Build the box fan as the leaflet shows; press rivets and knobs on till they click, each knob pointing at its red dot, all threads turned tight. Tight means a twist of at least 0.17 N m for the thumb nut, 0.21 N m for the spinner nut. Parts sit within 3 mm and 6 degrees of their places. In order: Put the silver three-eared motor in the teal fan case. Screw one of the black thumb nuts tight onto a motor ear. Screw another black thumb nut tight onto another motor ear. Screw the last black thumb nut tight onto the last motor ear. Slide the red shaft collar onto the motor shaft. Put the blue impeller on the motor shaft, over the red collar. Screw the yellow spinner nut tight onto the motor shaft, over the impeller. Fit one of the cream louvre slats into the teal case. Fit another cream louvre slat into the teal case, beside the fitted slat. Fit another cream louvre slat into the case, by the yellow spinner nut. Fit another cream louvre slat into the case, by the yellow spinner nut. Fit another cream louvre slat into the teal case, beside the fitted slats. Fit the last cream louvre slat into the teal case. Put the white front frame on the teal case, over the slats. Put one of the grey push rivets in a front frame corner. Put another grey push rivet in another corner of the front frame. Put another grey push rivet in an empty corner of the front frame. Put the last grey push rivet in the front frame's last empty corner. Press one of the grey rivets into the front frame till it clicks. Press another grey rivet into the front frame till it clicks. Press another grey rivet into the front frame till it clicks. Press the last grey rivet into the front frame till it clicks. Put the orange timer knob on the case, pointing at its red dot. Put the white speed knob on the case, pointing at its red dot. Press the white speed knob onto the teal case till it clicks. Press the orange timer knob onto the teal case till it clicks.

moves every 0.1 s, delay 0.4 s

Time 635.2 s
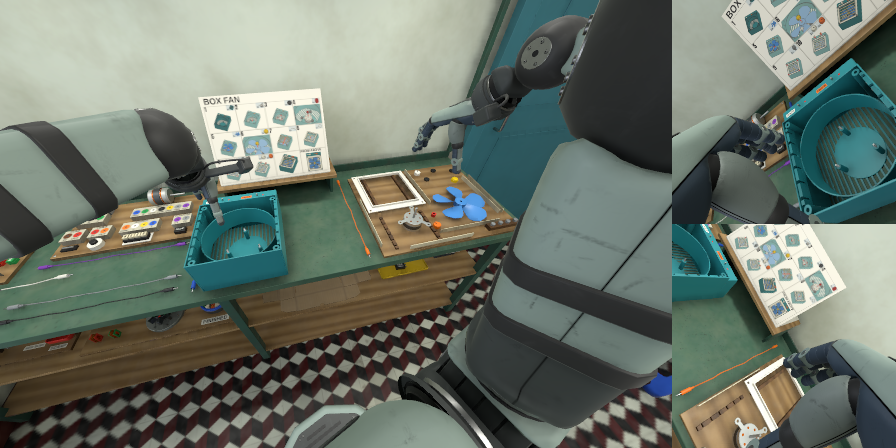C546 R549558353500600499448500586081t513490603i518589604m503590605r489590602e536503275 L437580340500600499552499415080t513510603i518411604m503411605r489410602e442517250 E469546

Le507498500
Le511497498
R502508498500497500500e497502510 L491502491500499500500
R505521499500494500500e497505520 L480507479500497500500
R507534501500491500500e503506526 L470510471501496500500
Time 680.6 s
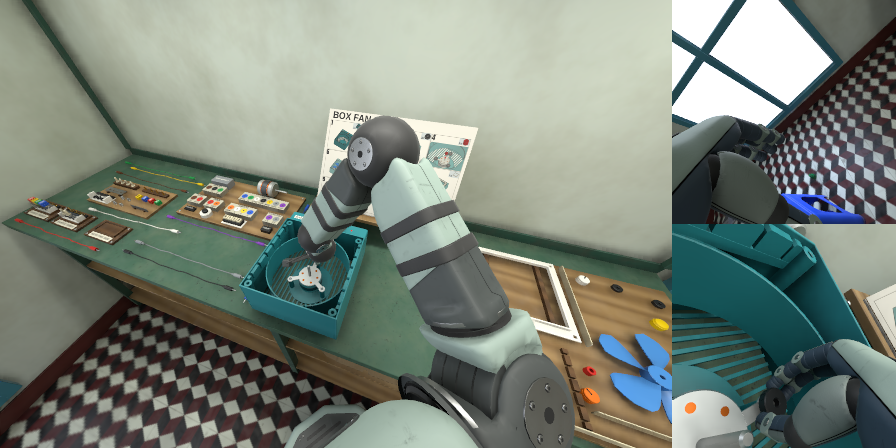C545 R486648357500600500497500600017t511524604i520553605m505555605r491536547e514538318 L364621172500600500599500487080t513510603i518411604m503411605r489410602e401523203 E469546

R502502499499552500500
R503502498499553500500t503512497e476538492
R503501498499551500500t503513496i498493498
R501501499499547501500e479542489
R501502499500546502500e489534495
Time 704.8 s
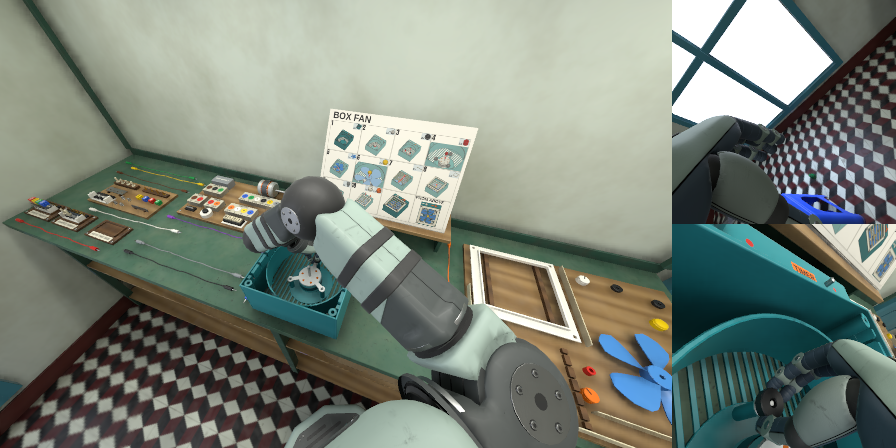C545 R487648357501600501597499523019t509522604i520554605m505555604r492535551e492556311 L364621173500600500599500487080t513510603i518411604m503411605r489410602e401523203 E469546

R502500500499535501500
R502500501499535501500
R502500500499535501500e516512514
R502500500499536501500e520502517
R502499499499527501500
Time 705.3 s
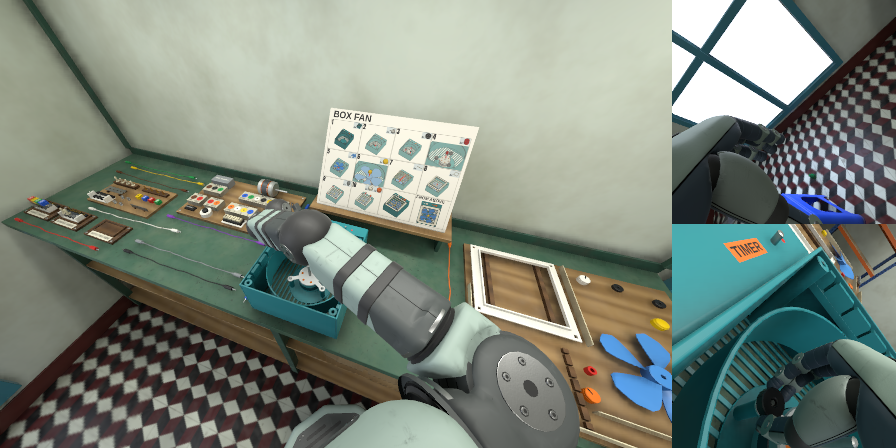C545 R487648357501600501590500457019t510523604i520554605m505555604r492535551e490572312 L364620173500600500599500487080t513510603i518411604m503411605r489410602e402523204 E469546

hold
R501499498500503501500
hold
hold
Rm500498500
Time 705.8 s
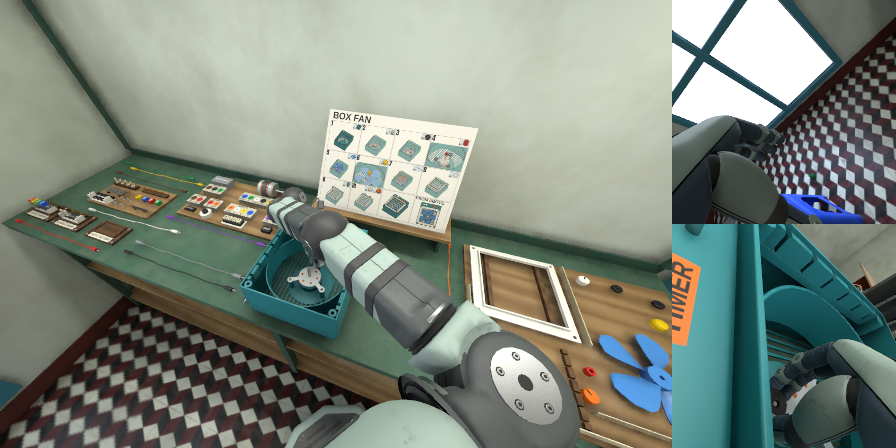C546 R486649357501600500549500413019t512523605i520554605m505556604r492535551e497578318 L364621172500600500599500487080t513510603i518411604m503411605r489410602e401523202 E469546

Rt501503500i500499500m500499500
R501499499500499500500t499500500i500501500m500501500
Rt499499500
Ri500501500m500501500
R501500499t500499500i500501500m500501500
Rt500498500i500502500m500502500
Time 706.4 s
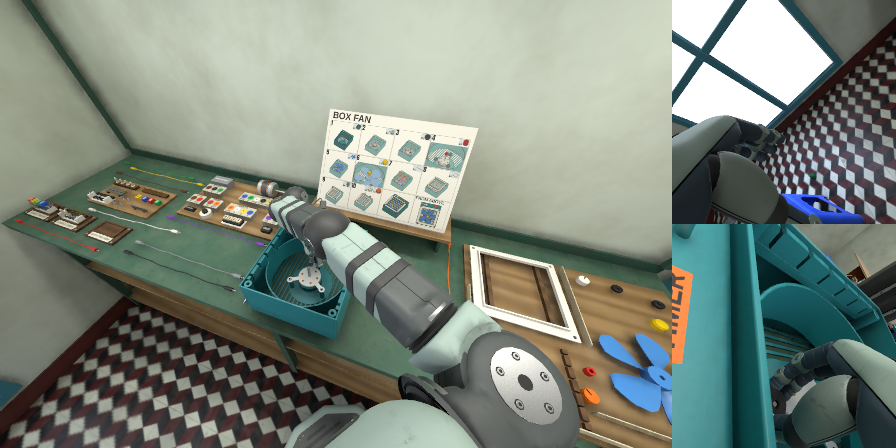C546 R486649357500600500547500412020t513523605i520554605m505556605r492535551e497578319 L364621172500600500599500487080t513510603i518411604m503411605r489410602e401523202 E469546

Rt500495500i500505500m500505500
Rt500496499i500506499r500499502
Ri500504500m500502501r500499504
hold
R502499499r500500503
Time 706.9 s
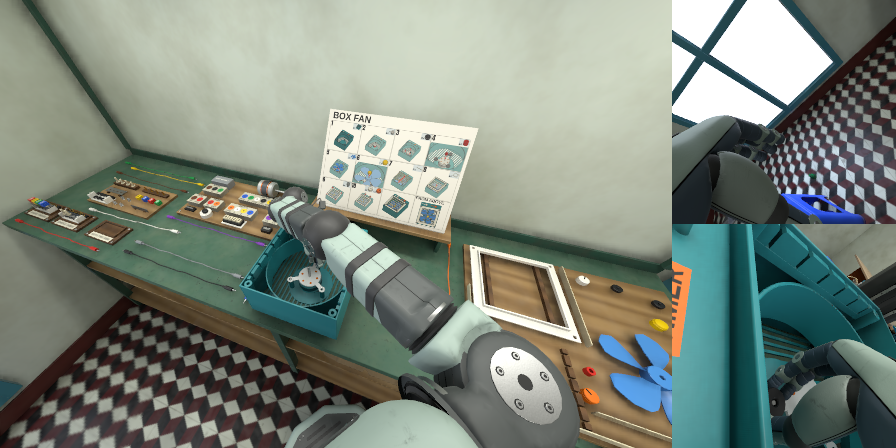C546 R486649357500600500548500412023t513521605i520556606m505557605r492535551e497578319 L364621172500600500599500487080t513510603i518411604m503411605r489410602e401523203 E469546

R503499499t500501501
hold
hold
hold
hold
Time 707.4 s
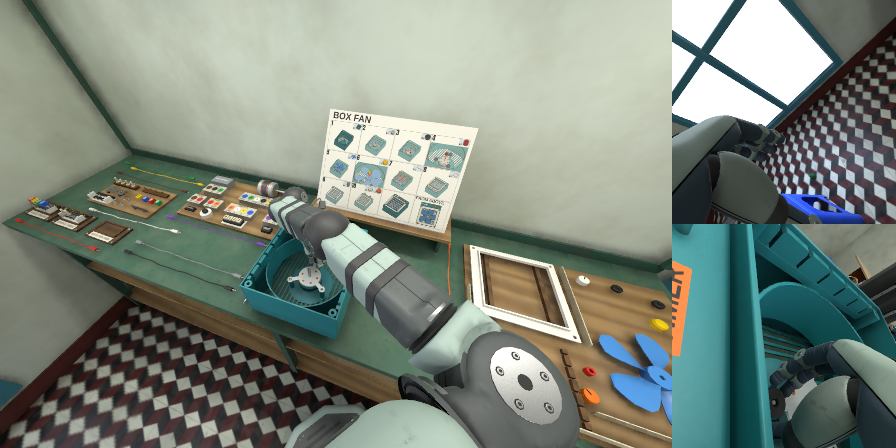C546 R486649357500600500548500412032t512517604i520561606m505561606r492534555e497578319 L364621172500600500599500487080t513510603i518411604m503411605r489410602e401523203 E469546

R501499499500480500500
R500499499500459500500
R500498499500450500500
R501499499500450500500
R502499499500450500500
R502499500501450500500
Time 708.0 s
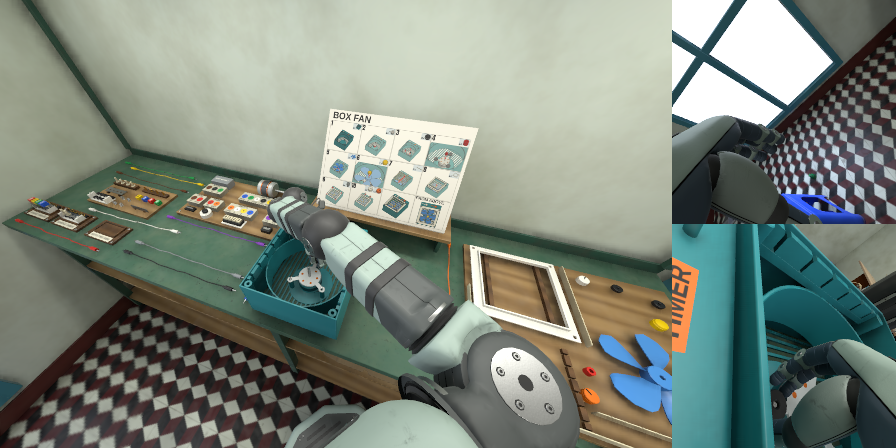C546 R486649357500600500557500418031t512518605i520561606m505561606r492534555e496576318 L364621172500600500599500487080t513510603i518411604m503411605r489410602e401523202 E469546

R502500500501451501500
R502501499501451501500e506469493
R502500499501451500500e513474501
R501499500501450500500
R501499501501450500500
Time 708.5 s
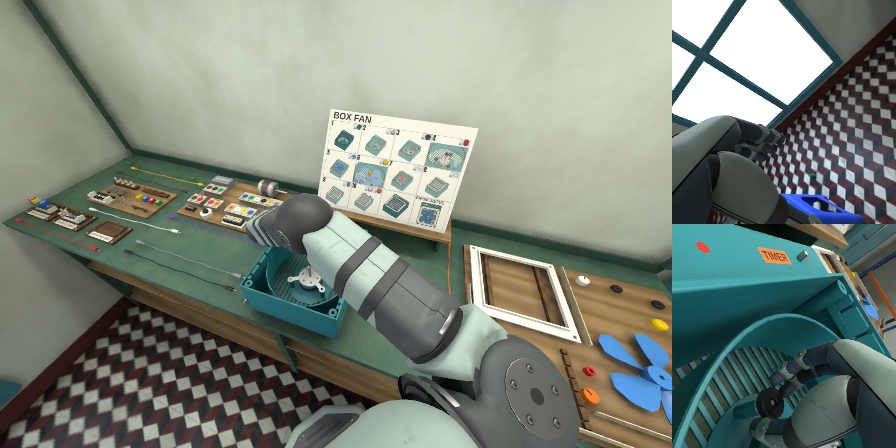C546 R486648357500600500600500499031t512518605i520561606m505561606r492534555e490559309 L364621172500600500599500487080t513510603i518411604m503411605r489410602e401523203 E469546

R502499500501451500500e514479499
R502499499500451500500
R501500500500450500500
R501500501501451500500
R502499501501452501500
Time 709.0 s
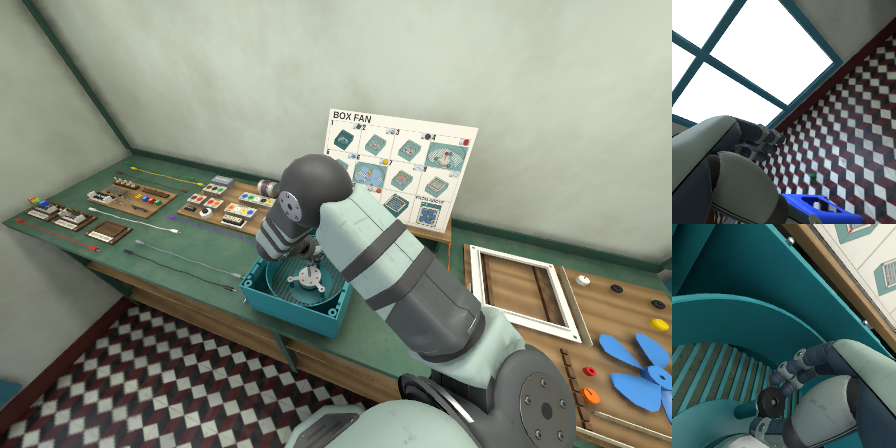C546 R486648357500600500560500580031t513518605i520561606m505561606r492534555e495543307 L364621172500600500599500487080t513510603i518411604m503411605r489410602e401523203 E469546

R502499500500453501500
R501499501500454500500
R501499501501453500500
R501499500501452500500
R502499500500465500500
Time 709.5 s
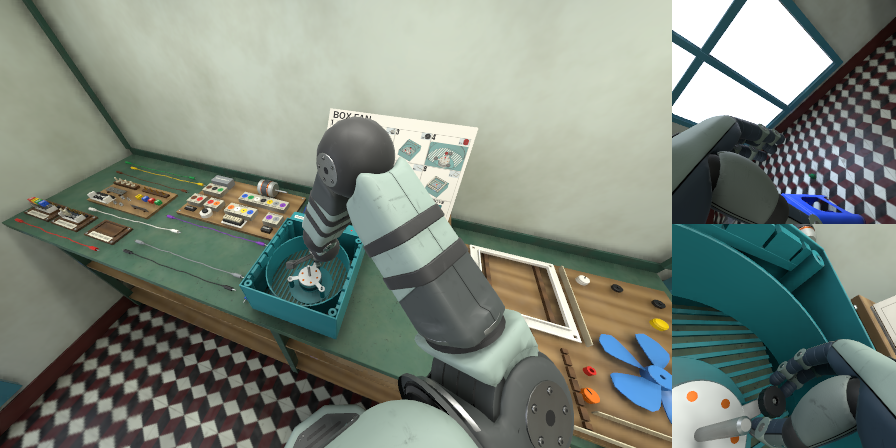C545 R486648356500600500472500596030t513518605i520561606m505561606r492534555e509535313 L364621172500600500599500487080t513510603i518411604m503411605r489410602e401523203 E469546

R502500500500484501500
hold
hold
hold
hold
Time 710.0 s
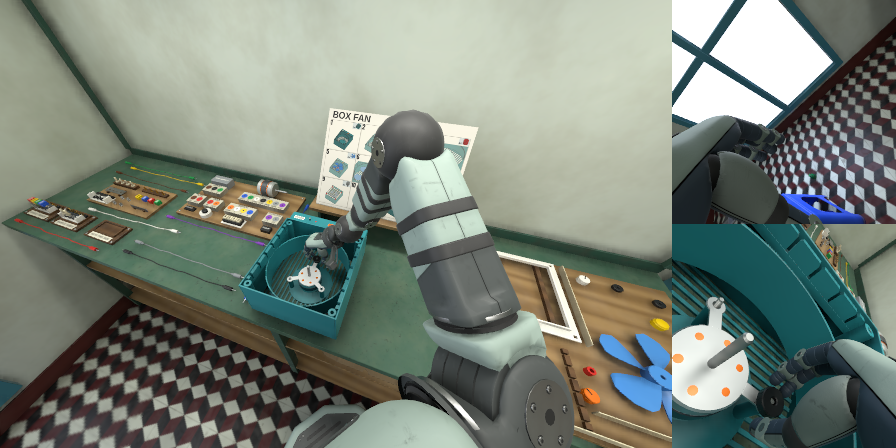C546 R486648356500600500411500546030t513518605i520561606m505561606r492534555e524537322 L363620172500600500599500487080t513510603i518411604m503411605r489410602e401523203 E469546

R501500500
R500500500
R500500500
hold
hold
Rt500504500i500496500m500497500
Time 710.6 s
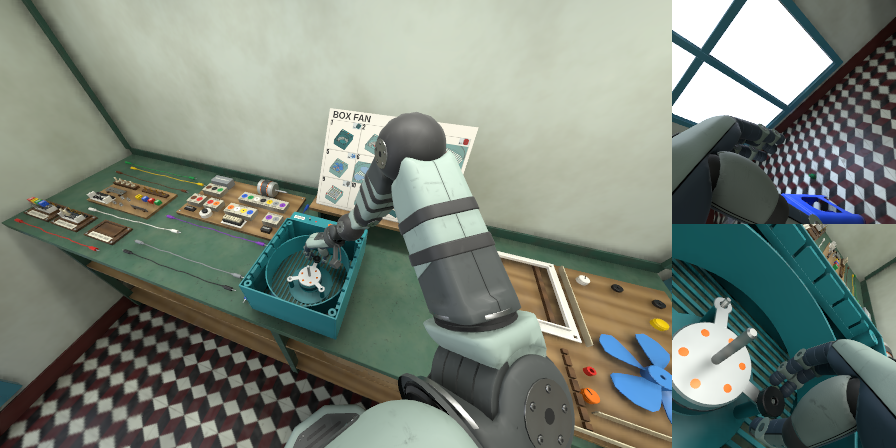C546 R486648356500600500410500543030t513518605i520561606m505561606r492534555e525538323 L363621172500600500599500487080t513510603i518411604m503411605r489410602e401523203 E469546

R501500500t500507500i500494500m500494500
R501500500500501500500i500494500
R501501500t500506500i500493500m500494500
R500500500500501500500t500503499i500498499m500499499
Rt501513496i499494498m500495498r500500499
R501500500500502500500t503524491i498490496m500491495r500500497
